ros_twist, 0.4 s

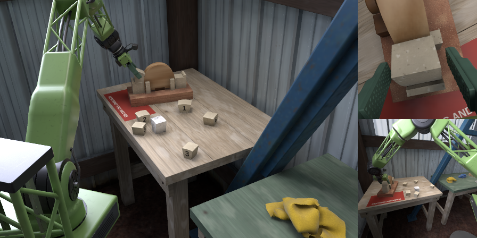R 1005 166 140, 28 -47 -84, -85 -52 0, 71. Base. Camera -512 -571 815, 82 29 -49, 31 -95 -4

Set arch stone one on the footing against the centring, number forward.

twist: {linear: {x: 0.029, y: -0.082, z: 0.117}, angular: {x: 0.09, y: 0.06, z: -0.02}}
gripper: {position: 0.071}
cmd_vel: {linear: {x: 0.000, y: 0.000}, angular: {z: 0.000}}
